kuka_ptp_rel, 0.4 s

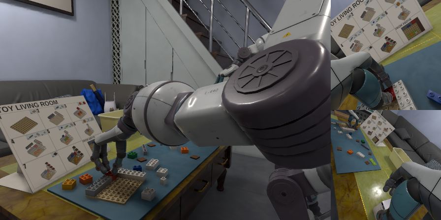R joints 80 97 -68 119 105 -34 -36, 541 -459 276, 1 0 -100, 70 71 1, 50, tips 22 23 153, 30 93 155, 6 93 154. L joints 35 52 -24 109 13 -60 57, 644 397 53, 4 2 -100, -96 -28 -5, 12, tips 21 -41 153, 34 -74 155, 9 -72 151. Torso joints 289. Camera 105 865 369, 55 -82 -16, -83 -56 1

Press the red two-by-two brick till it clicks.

R: PTP_REL {A1 0.01, A2 0.14, A3 -0.06, A4 0.05, A5 0.21, A6 0.10, A7 -0.21}
R: GRIP(49.6)
L: PTP_REL {A1 0.29, A2 0.64, A3 0.46, A4 1.22, A5 0.86, A6 -1.16, A7 -0.16}
L: GRIP(8.0)
L: SET_thumb({thumb_x -0.5, thumb_y -2.3, thumb_z -1.2})
L: SET_index({index_x -0.9, index_y 0.9, index_z -0.5})
L: SET_middle({middle_x -0.5, middle_y 0.0, middle_z -1.5})
